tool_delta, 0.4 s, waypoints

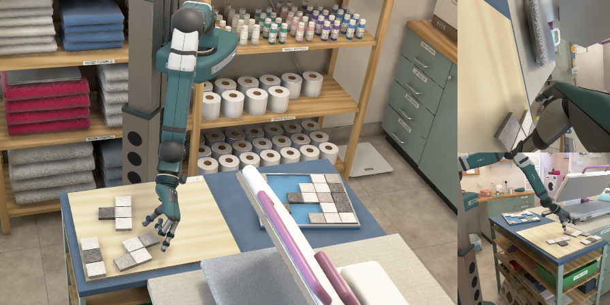R -89 1186 1279, -46 82 -32, 51 -5 -86, 72, tips 15 -12 123, 15 106 124, 6 44 74. Base. Camera 2099, 6 57 82, 100 -10 0

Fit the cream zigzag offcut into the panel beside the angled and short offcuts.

R469499538502489493499t500500500i500500500m500500499 B500500500
